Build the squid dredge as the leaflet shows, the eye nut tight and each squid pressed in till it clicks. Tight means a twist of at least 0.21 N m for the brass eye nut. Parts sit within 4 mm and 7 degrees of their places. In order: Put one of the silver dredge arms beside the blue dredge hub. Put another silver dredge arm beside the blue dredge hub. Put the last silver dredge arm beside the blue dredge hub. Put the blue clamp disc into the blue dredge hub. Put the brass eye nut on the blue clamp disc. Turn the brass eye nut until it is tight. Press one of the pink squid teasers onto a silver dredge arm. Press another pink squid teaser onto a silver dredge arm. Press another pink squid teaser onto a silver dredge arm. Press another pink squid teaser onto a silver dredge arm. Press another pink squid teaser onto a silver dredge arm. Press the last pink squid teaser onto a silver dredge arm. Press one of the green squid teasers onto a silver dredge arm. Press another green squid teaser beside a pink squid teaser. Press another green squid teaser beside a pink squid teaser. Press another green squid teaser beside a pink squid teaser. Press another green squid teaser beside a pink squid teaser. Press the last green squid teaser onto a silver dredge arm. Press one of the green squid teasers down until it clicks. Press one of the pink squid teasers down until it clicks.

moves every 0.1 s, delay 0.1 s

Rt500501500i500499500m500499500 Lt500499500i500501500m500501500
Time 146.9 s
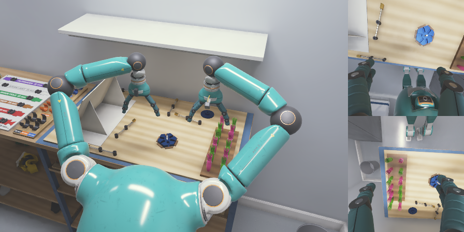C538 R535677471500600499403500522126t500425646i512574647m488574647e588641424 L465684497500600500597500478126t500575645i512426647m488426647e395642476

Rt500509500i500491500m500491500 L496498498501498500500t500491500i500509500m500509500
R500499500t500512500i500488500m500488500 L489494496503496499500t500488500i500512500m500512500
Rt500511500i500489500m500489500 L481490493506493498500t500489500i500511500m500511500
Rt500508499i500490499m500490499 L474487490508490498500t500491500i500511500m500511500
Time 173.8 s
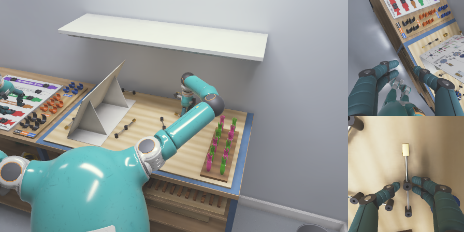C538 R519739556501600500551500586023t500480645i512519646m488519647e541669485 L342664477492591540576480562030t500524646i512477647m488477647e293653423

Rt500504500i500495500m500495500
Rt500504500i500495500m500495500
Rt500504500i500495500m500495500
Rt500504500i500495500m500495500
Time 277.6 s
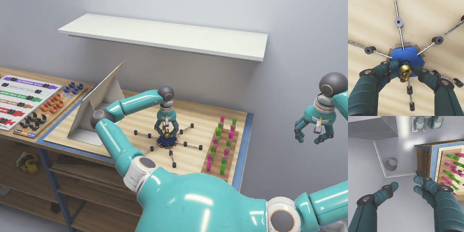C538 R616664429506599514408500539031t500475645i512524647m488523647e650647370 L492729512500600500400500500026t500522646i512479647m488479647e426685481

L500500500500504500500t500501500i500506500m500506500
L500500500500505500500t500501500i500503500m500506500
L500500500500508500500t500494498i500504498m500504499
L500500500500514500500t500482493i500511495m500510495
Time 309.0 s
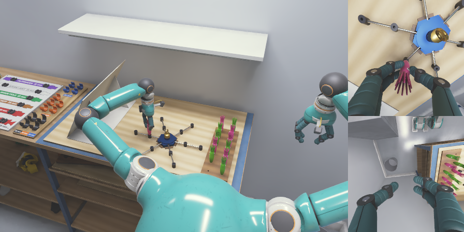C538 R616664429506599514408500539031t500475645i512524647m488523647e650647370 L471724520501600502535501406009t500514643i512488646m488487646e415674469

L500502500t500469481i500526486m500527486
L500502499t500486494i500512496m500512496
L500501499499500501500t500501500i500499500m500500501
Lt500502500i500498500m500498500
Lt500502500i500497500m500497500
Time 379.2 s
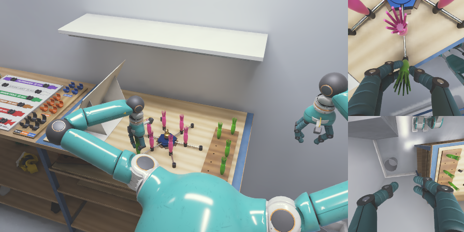C538 R616665429506599514408500539031t500475645i512524647m488523647e650647370 L461724483497600503557504418009t500513644i512486646m488487646e400666440

L500506500
L500507500
L500509500
L499512500
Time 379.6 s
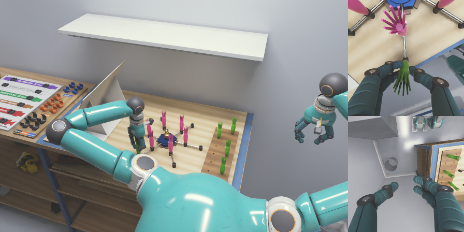C538 R616665429506599514408500538031t500475645i512524647m488523647e650647370 L461724483497600503557504418009t500513644i512486646m488487646e400666440

L499514500t500464476i500530484
L500515500
L499501501499500500500
L499500501
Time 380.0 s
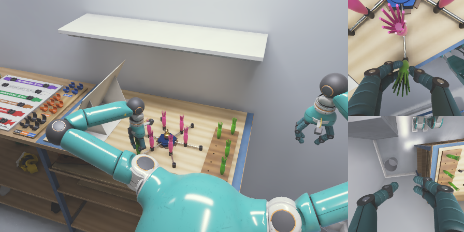C538 R616665428505599514408499539031t500475645i512524647m488523647e650647370 L461725483497600504557505418009t500512643i512486646m488487646e400666440

L500502501
hold
hold
hold
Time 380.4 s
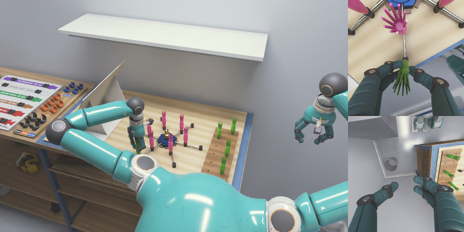C538 R616665429506599514408500539031t500475645i512524647m488523647e650647370 L460725483497600503557504418009t500512643i512486646m488487646e400666440

L501501500t500474485i500522490m500523490
L501500500t500492497i500507498m500507498
Lt500501500i500499500m500499500
Lt500502500i500498500m500498500
Lt500503500i500497500m500497500
L500501500t500503500i500497500m500497500
Lt500503500i500497500
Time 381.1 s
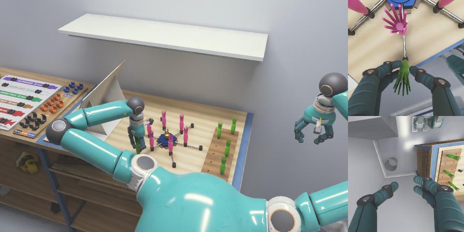C538 R616665429506599514408500539031t500475645i512524647m488523647e650647370 L461725483497600503557504418015t500515644i512483646m488483647e400666440

Lm500498499
Lt500500499
L500498500t500503500i500497500m500496500
L500488500t500511501i500491500m500490500
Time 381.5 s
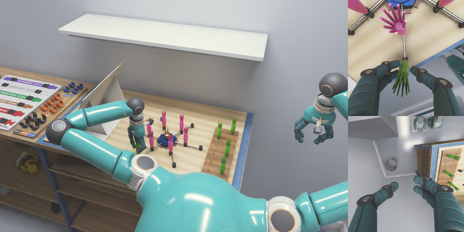C538 R616665429506599514408500539031t500475645i512524647m488523647e650647370 L461725483497600503557504418020t500518644i512480646m488481646e400666440

L500476500i500491500
L500465501t500509501
L503460501500501500500t500505501m500496500
L518467502501503496500i500498500
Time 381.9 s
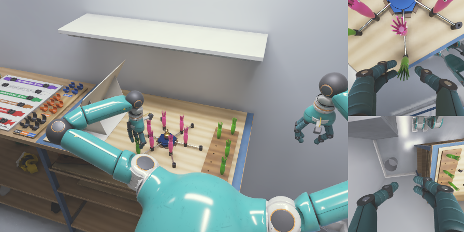C538 R616665429506599514408500539031t500475645i512524647m488523647e650647370 L461715483497600503557504418039t500528645i512472646m488472646e400666440

L535480503503504492500
L548491507503504493500
L555498510501503496500
L558500514500502498500
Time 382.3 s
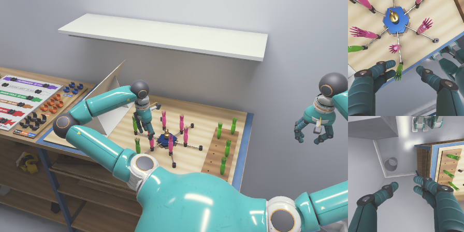C538 R616665429506599514408500539031t500475645i512524647m488523647e650647370 L474705485506600507553503415043t500530646i512470646m488470646e405666451

L558499517500502499500e544500553
L557497519500502500500e550499548
L556496521500502500500
L555499522499502501500
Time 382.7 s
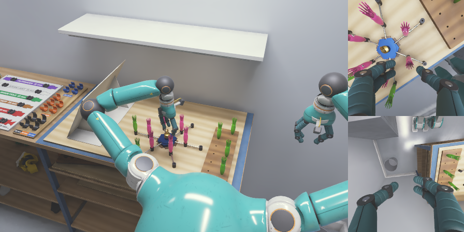C538 R616665429506599514408500539031t500475645i512524647m488523647e650647370 L499704492507600506550502414043t500530646i512470646m488470646e424666475

L555501522499502502500
L555504522499502502500
L555507521499502502500
L554509521499502502500e557501512
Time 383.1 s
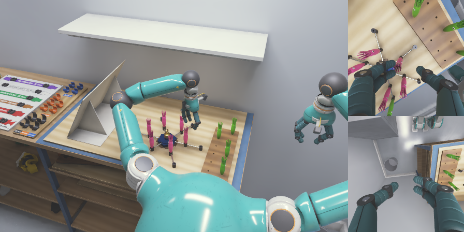C538 R616665429506599514408500539031t500475645i512524647m488523647e650647370 L523704501504600503548501412043t500530646i512470646m488470646e450668489

L553510520499502502500
L548509517
L541510513500501501500
L532508510499501501500
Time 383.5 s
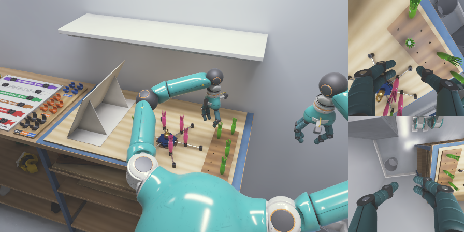C538 R616665429506599514408500539031t500475645i512524647m488523647e650647370 L546708510501600501546500411043t500530646i512470646m488470646e475669493

L523506507
L512503503500501500500
hold
hold
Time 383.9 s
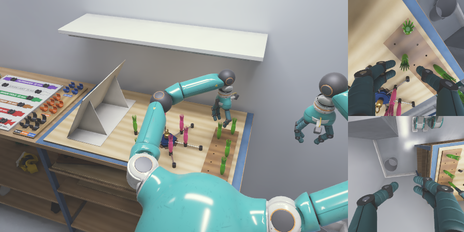C538 R616665429506599514408500539031t500475645i512524647m488523647e650647370 L557711513499600499544499410043t500530646i512470646m488470646e488670492

hold
hold
L500508500t500496500i500504500m500503500
L500516500t500495500i500505500m500504500
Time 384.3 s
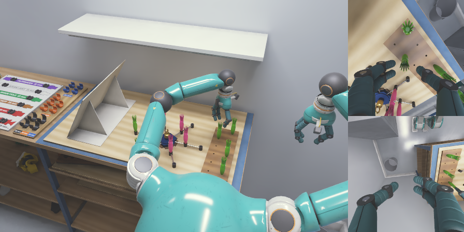C538 R616665429506599514408500538031t500475645i512524647m488523647e650647370 L557711513500600499544500410043t500530646i512470646m488470646e487670492

L500524500t500495500
L500529500t500495500i500505500m500504500
L499527500t500495500i500505500m500504500
L500520500t500495500
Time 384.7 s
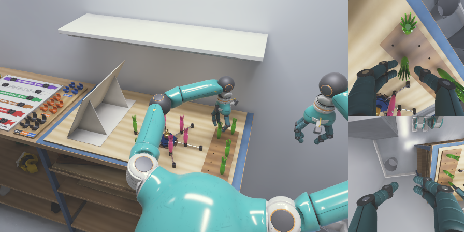C538 R616665429506599514408500539031t500475645i512524647m488523647e650647370 L557720513500600499544500410033t500525646i512475646m488474646e486675493

L500511500501500499500t500495500i500505500m500504501
Lt500495500i500504500m500504501
L500500500500500500500t500495500i500504500m500504500
L500499500t500495500i500505500m500505500
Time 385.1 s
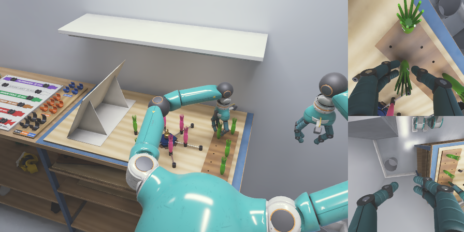C538 R616665429506599514408500539031t500475645i512524647m488523647e650647370 L557726513500600500544500410022t500519646i512481646m488478647e485678494

Lt500495500m500506500
Lt500495500i500505500
Lt500500499i500499500m500506500
Lt500485493i500512496m500511496
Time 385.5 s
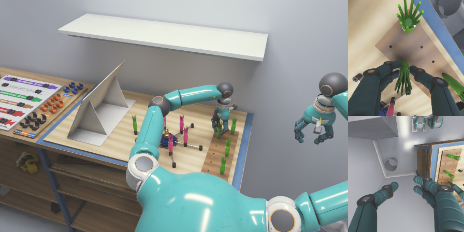C538 R616665429506599514408500539031t500475645i512524647m488523647e650647370 L557726513500600500544500410014t500515646i512484647m488483647e485678494

Lt500470482i500523489m500523489
Lt500465478i500527486m500526486
L500498500i500527486m500527485
L500490500t500466478i500527486m500528485
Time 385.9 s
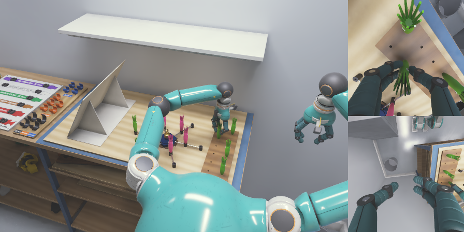C538 R616665429506599514408500539031t500475645i512524647m488523647e650647370 L557726513500600500544500410010t500512644i512486646m488485647e485678494

L499481500i500528486m500529485
L492476504t500466477i500529485
L482476509501500500500t500465477m500530484
L467486518502499500500t500465476i500530484
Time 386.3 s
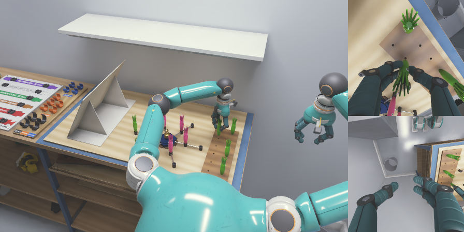C538 R616665429506599514408500539031t500475645i512524647m488523647e650647370 L555719513500600500544500410009t500512644i512486646m488485646e484675494

L454499526503499500500t500464475m500531483
L448506532
L450505535502500501500e464501498
L452505537e470501497
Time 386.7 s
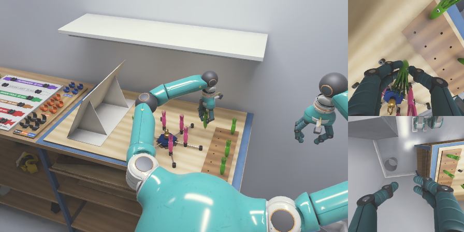C538 R616665429506599514408500538031t500475645i512524647m488523647e650647370 L537716524500600504545503411009t500512644i512486646m488485646e469674494

L453504539501501501500e476501497
L453506540501502501500
L453505539501503501500
L450508534500505502500
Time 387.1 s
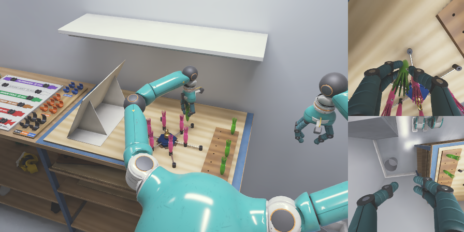C538 R616665429506599514408500538031t500475645i512524647m488523647e650647369 L517718541500600505544505410009t500512644i512486646m488485646e459674493

L449508527499506502500
L453500518499507501500
L459492509500507501500
L471493503500506501500
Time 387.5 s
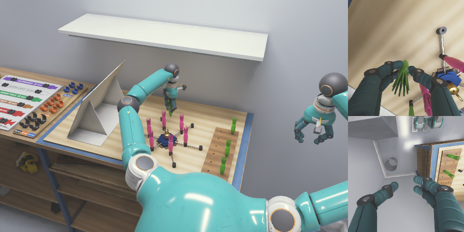C538 R616665429506599514408500539031t500475645i512524647m488523647e650647369 L495721553498600504536504407009t500512644i512486646m488485646e452676492

L483500499500504501500
L493502499500502500500
L498501500500501500500
L500500500
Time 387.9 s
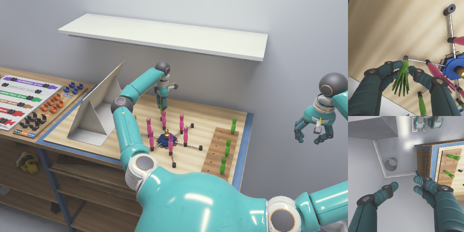C538 R616665429506599514408500539031t500475645i512524647m488523647e650647369 L486719553498600504530505405009t500512644i512486646m488485646e446676490

hold
hold
L500501500t500465476i500531483m500532482
L499503499
L498504499
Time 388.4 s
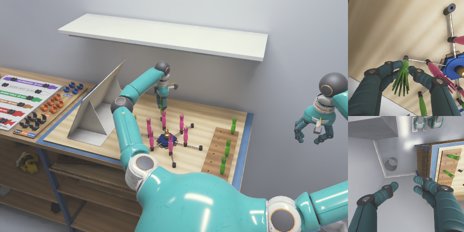C538 R616665429506599514408500539031t500475645i512524647m488523647e650647369 L486719553498600504529505404009t500512644i512486646m488485646e446676490

L499503499
L500503500
L501504500
L500505500
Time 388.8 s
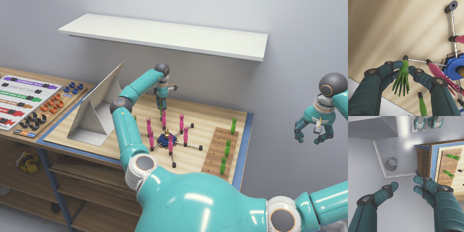C538 R616665429506599514408500539031t500475645i512524647m488523647e650647369 L486721553498600504529505405009t500512644i512486646m488485646e445676490

L500505500
L500504500
hold
hold
